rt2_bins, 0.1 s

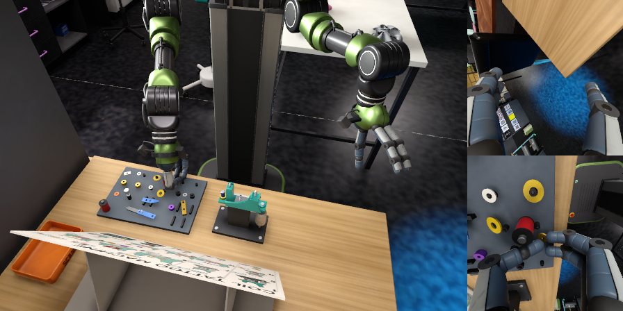R 441 -88 862, -7 15 -99, -100 -2 6, 2, tips 0 -10 129, 12 10 130, -12 6 129. L 413 403 1009, 61 33 -72, -63 -34 -70, 126, tips 0 75 145, 12 -74 147, -12 -74 147. Base. Camera 952 165 1533, -68 -13 -72, -20 98 1

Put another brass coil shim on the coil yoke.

0 128 128 127 128 128 128 255 128 128 128 128 128 128 128 128 128 128 128 128 128 128 128 0 128 128 128 128 128 128 128 128 128 128 128 128
